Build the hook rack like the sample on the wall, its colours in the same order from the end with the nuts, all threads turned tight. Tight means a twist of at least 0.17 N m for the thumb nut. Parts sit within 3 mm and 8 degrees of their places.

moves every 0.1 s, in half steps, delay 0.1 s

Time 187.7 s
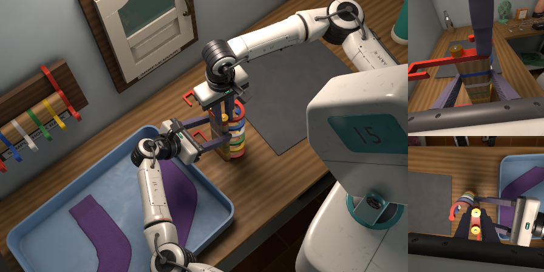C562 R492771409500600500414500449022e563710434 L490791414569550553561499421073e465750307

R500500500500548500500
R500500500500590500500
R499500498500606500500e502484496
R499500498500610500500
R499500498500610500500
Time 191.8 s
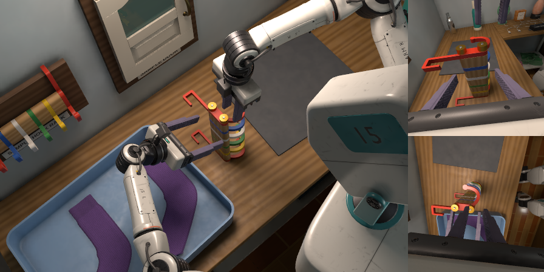C562 R498759406490599504556509417036e575683428 L482786408568550553562500421096e461747302

hold
hold
hold
R500500500
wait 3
R517494507 L493498483
R534486518 L483494465
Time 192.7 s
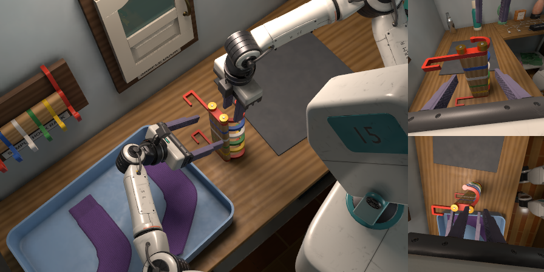C562 R499759406490599504556509417036e576683428 L482786408568550553562500421096e461747302

R549478526 L472492447
R558476529 L469490440
R551478525 L472490447
R537484518 L481494463
R519492510 L489498481
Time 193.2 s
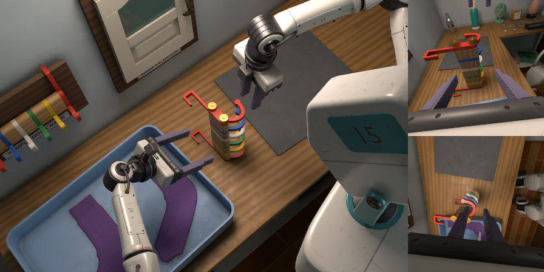C562 R511753413490599504556509417036e590683432 L475784395568550554562500422096e457747289

hold
hold
hold
hold
hold
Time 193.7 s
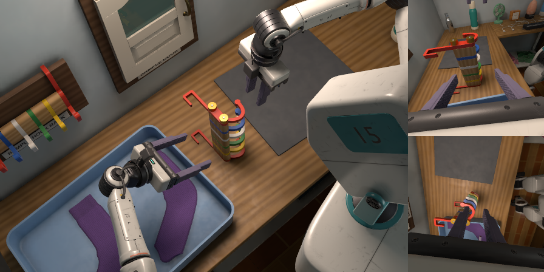C562 R513752414490599504556509417036e592683433 L474783392568550553562500421096e457747287

hold
hold
hold
hold
hold
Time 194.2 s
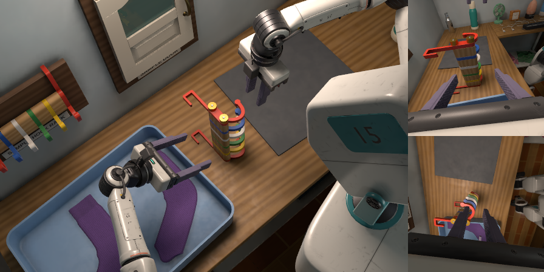C562 R513752414490599504556509417036e592683433 L474783392568550553562500421096e457747287

hold
hold
hold
hold
hold
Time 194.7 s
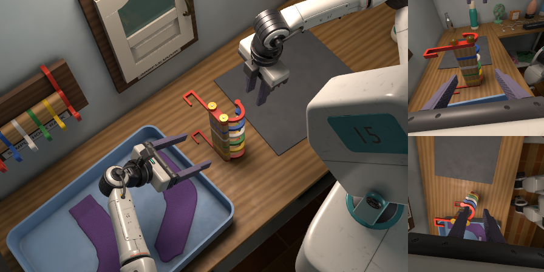C562 R513752414490599504556509417036e592683433 L474783393568550553562500421096e457747287

done
